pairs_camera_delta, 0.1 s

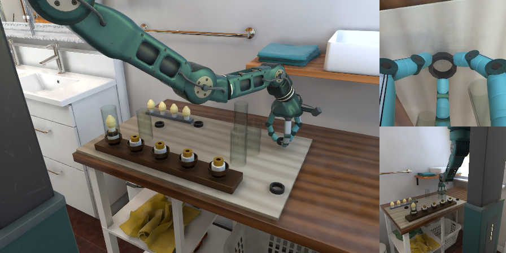R 311 42 972, 5 90 44, -92 21 -32, 33, tips 0 -25 152, 21 12 152, -22 13 152. Base. Camera 528, -4 -90 -44

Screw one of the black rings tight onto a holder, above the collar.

position x=-13 y=-42 z=-14 rotation rx=-0.1 ry=+0.0 rz=+0.2 grip=-15 thumb thumb_x=+0 thumb_y=+12 thumb_z=-5 index index_x=-15 index_y=-8 index_z=-7 middle middle_x=+15 middle_y=-9 middle_z=-7 | base forward=+0 left=+0 turn_left=+0.0
